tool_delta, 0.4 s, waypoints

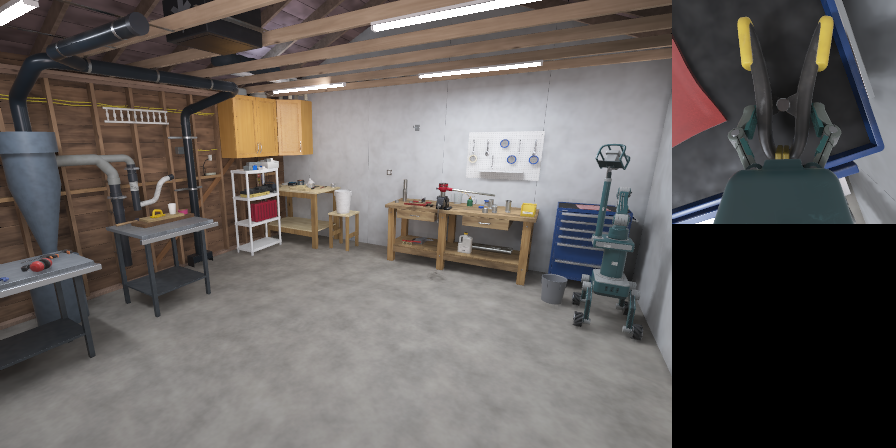R 3101 777 3702, 45 80 39, 62 3 -78, 57. Base. Camera 932, 0 24 97, 100 1 0

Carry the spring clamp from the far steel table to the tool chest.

R493501515500500501513 B500500500
